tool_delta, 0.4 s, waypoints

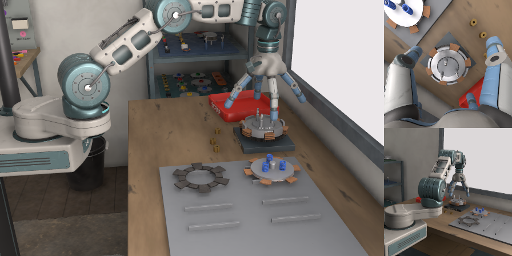R 206 459 1195, 0 100 0, -13 0 99, 153, tips 0 -87 159, 111 0 148, 0 85 159, -113 0 147. Base. Camera 582, -1 41 91, 100 2 0

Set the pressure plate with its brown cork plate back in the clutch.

R507458470500500512506t500498499i513500490m500504499r490500492 B500500500
